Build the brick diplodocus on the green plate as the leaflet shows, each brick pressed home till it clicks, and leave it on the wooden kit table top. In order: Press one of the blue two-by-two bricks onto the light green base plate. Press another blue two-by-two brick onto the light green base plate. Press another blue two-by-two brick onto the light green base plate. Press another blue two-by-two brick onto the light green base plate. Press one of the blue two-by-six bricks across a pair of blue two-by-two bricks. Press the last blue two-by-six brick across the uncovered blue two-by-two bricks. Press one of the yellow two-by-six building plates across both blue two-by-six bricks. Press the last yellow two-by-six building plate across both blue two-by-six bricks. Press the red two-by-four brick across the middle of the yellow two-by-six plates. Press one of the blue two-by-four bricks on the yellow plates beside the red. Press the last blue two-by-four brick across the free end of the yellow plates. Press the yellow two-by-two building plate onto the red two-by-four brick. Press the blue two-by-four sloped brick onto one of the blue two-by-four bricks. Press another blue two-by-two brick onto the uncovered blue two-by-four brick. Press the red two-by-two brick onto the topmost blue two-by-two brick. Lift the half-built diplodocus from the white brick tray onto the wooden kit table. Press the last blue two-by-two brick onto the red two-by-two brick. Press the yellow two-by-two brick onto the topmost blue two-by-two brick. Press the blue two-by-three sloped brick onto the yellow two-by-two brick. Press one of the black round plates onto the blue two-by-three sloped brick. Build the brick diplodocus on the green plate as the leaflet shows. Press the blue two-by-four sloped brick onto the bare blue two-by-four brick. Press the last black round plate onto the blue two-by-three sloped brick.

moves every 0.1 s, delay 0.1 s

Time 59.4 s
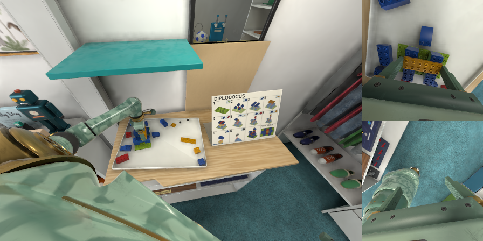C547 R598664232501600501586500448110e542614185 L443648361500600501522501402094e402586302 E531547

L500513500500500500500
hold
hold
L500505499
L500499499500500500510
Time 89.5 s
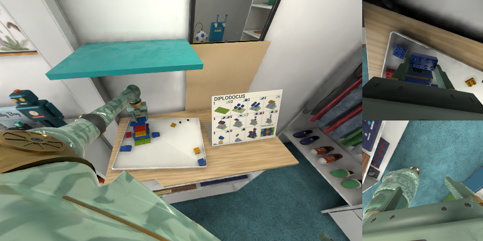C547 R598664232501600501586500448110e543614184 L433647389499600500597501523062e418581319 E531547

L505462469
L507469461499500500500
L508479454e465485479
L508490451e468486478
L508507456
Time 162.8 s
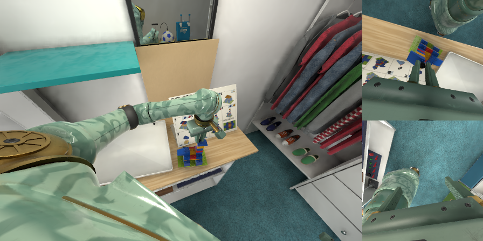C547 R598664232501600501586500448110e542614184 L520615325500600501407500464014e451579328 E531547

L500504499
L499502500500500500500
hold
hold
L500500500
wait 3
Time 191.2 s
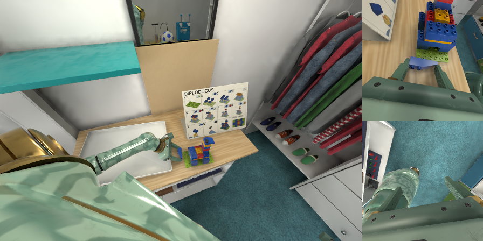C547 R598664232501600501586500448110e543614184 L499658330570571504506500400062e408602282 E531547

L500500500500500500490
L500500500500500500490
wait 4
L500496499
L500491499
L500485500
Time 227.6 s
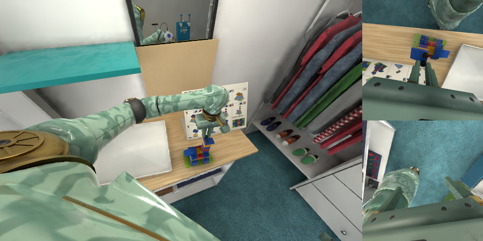C547 R598664232501600501586500448110e543614184 L529617333501600500402501480014e457574331 E531547

hold
hold
L499500498
L499501496
L499502497
L500503499
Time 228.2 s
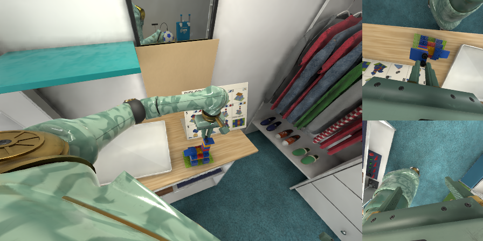C547 R598664232501600501586500448110e543614184 L528617332501600500402501480014e457574330 E531547

L500503500
L500504500
L499504500
L499505500
hold
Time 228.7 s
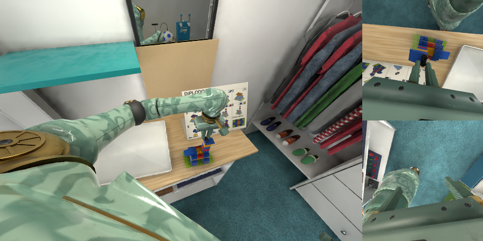C547 R598664232501600501586500448110e543614184 L528619332501600500402501480014e457575330 E531547

hold
hold
L500501500
L500499500500500501510
hold
L500497499
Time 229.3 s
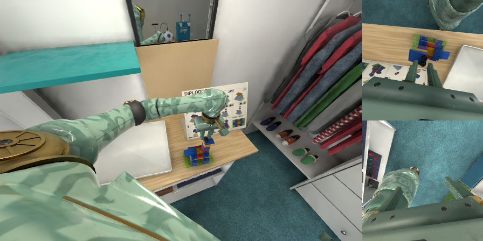C547 R598664232501600501586500448110e542614184 L528619332500600500402500480024e457575330 E531547

L500491499
L499485499500500499500
L498486499499498498500
L495491499497495497500
L492493498494493495500
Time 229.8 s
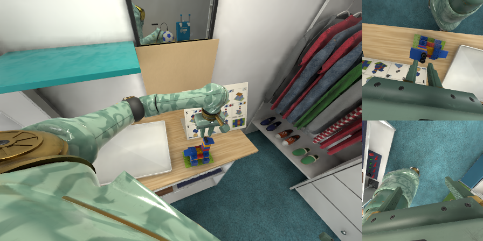C547 R598664232501600501586500448110e542614184 L527614332502600498403502477024e455572332 E531547

L489493498492491493500
L487492499491489492500
L486492501490487491500
L485494503489487491500
L484495505489487491500e469509492
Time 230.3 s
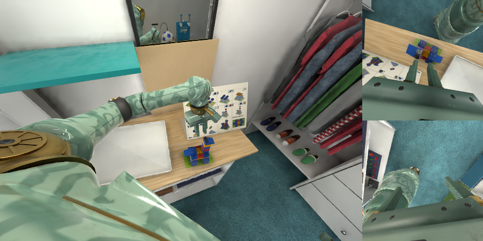C547 R598664232500600501586500448110e543614184 L521610332519597484410510457024e441573331 E531547

L485497506489487491500
L485498507490487490500
L486499508490488490500
L486499509489488491500
L487500510489487491500
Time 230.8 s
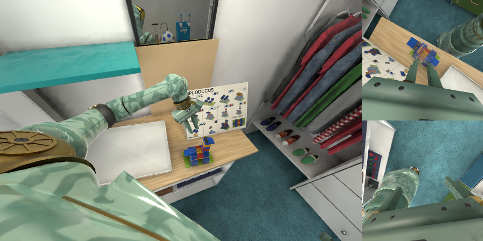C547 R598664232501600501586500448110e543614184 L514609335538589474423514437024e429577326 E531547

L488500510489487491500
L488501511490487491500
L488501512490487491500
L489501513490487490500
L489502514490487490515
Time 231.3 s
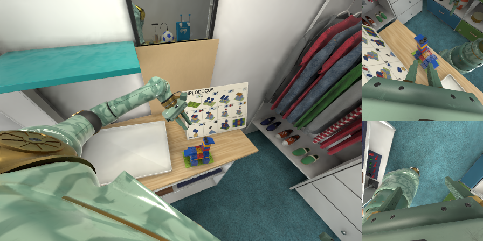C547 R598664232501600501586500448110e543614184 L507610342560574470445511417024e415579319 E531547

L490502514489487491500
L490502514489487491500
L491503515490487490500
L491503516490487490500
L492503517490487491500
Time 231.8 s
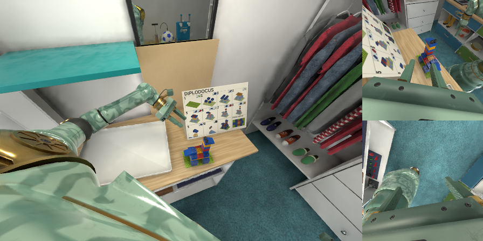C547 R598664232501600501586500448110e543614184 L502611350578557474468501405039e409582312 E531547

L493503517490487491500
L493503517490487491500
L493504518489487490500
L493504518489487490500
L495504519490487491500
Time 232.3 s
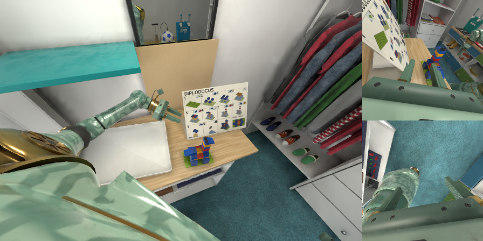C547 R598664232501600501586500448110e543614184 L498613359591538485490486402039e408587307 E531547

L496504519490487491500
L497504520490487491500
L497504520490487491500
L498503521490487490500
L500504521489487490500
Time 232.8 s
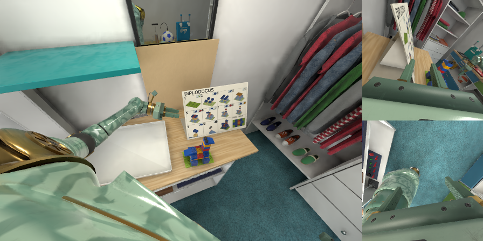C547 R598664232501600501586500448110e543614184 L497615370598521502508469405039e413593304 E531547

L501504520490487491500
L502503518491488492500
L502502515492490493500
L502501512494493495500
L502501508496495497500
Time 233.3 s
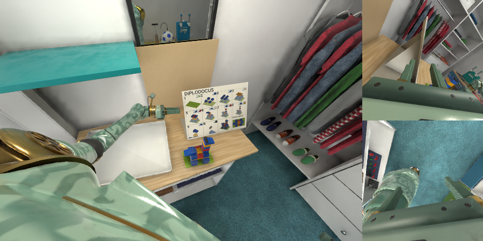C547 R598664232501600501586500448110e543614184 L498617379598509518520452414039e418597303 E531547

L501501504498497498500
hold
hold
L500499500
hold
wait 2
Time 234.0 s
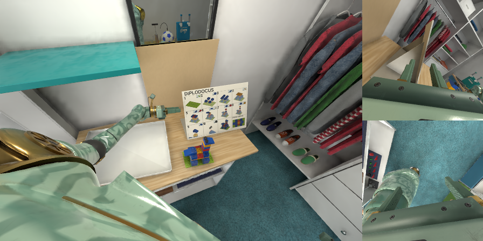C547 R598664232501600501586500448110e543614184 L498617380598508520522451416039e419598302 E531547

L501499499
hold
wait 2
L507500502500500500492
L514500503500500500484
L520501504
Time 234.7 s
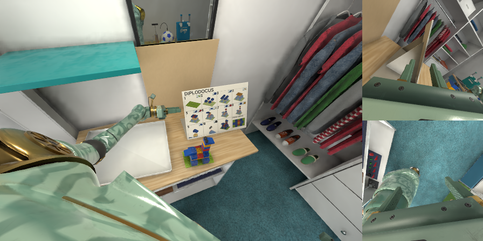C547 R598664232501600501586500448110e543614184 L500617380598508520522451416039e421598303 E531547

L522501504500500500478
L519501504
L515500502500500500469
L509501501
L505500501
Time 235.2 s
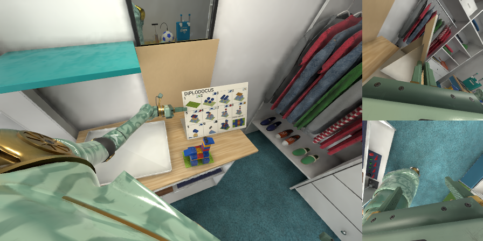C547 R598664232501600501586500448110e543614184 L509618382598508520521451416007e427599306 E531547

hold
hold
L500500500500500500493
hold
hold
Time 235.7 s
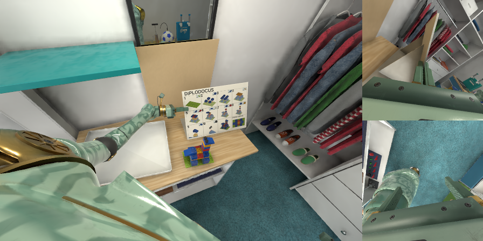C547 R598664232501600501586500448110e543614184 L510618382598508520521450416002e428599306 E531547

hold
L495500496501499500500
L490500492
L485500487501498500500
L481500484501497500500
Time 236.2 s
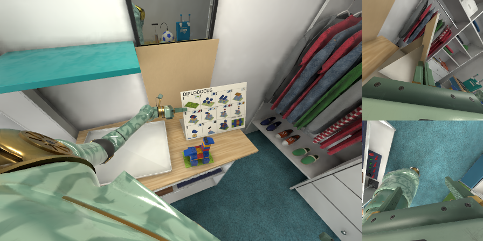C547 R598664232501600501586500448110e543614184 L507618379597508522523450417002e424600303 E531547

L479500482501497500500e474501480
L479500482501498501500
L480500483501498501500
L482500484501498500500
L485501487501498501500
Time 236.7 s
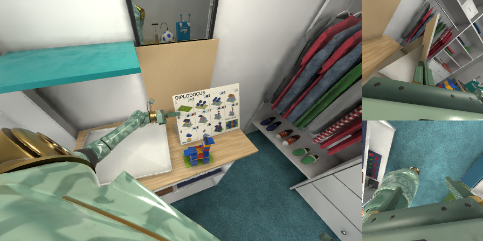C547 R598664232501600501586500448110e543614184 L497618371596508528528450418002e412600292 E531547

L490500491
L495500495
hold
L500501499501500500500
hold
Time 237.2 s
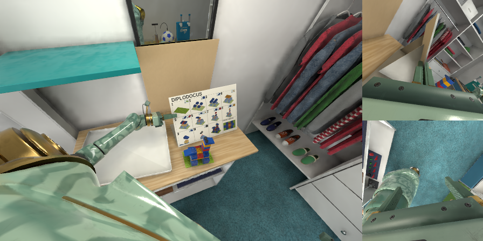C547 R598664232501600501586500448110e543614184 L494617368595508529529450418002e409600289 E531547

hold
L500500500500500500500
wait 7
L500500500500500500528
hold
hold
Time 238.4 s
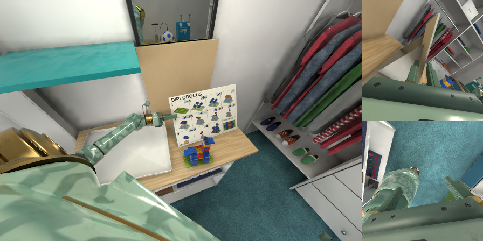C547 R598664232501600501586500448110e543614184 L494618368595508529529449419030e409600289 E531547

hold
L500499500500500500514
L499499499501500500500
L497500499501500500515
L489500496501500500500
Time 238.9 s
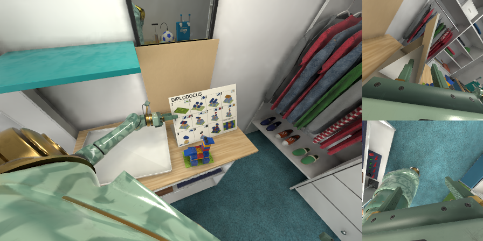C547 R598664232501600501586500448110e543614184 L493618368595508529529450418059e409600289 E531547

L479498493501500500510
L470496489
L465494486e482495479
L464492483e483495475
L466490480e484495474
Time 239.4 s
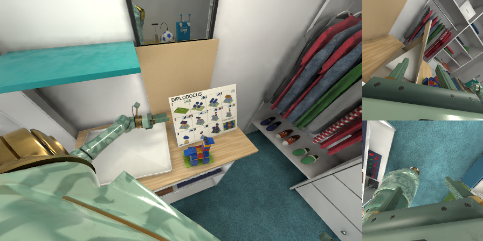C547 R598664232501600501586500448110e543614184 L479615362595508530530451418069e401598279 E531547

L473490481e489497475
L481492484e493499480
L489494490500500500500e496499488
hold
hold
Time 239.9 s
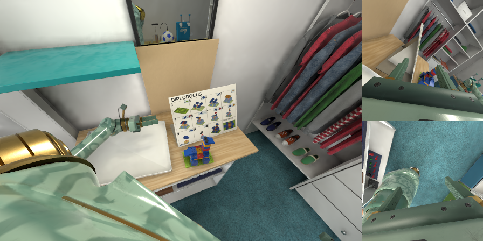C547 R598664232501600501586500448110e543614184 L470612356595508530530451418069e397596271 E531547

hold
hold
hold
hold
hold
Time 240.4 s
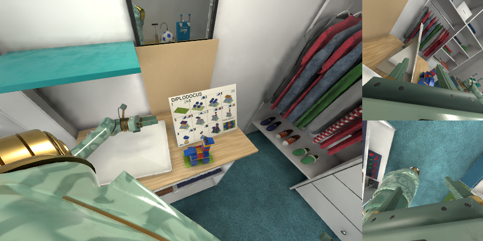C547 R598664232501600501586500448110e543614184 L470612356595508530529451418069e397596271 E531547

hold
hold
hold
hold
hold
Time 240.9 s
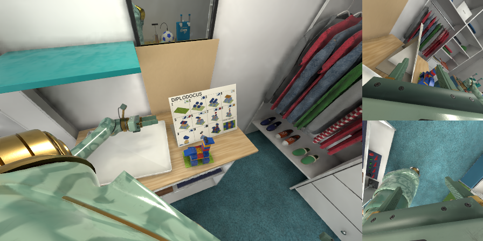C547 R598664232501600501586500448110e543614184 L470612356595508530529451418069e397596271 E531547

done
